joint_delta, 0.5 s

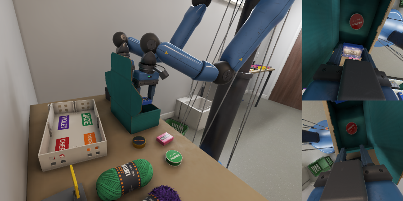R joints -5 22 87 25 -108 -88, 547 -86 139, -6 40 -92, 98 19 2, 45. L joints -17 18 95 0 -110 -61, 520 77 129, 4 -1 -100, -98 -19 -3, 59. Torso joints 786. Camera 743 599 386, -41 -82 -41, -91 40 10

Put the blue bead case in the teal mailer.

R640604334590479387500 L502502496503498500498
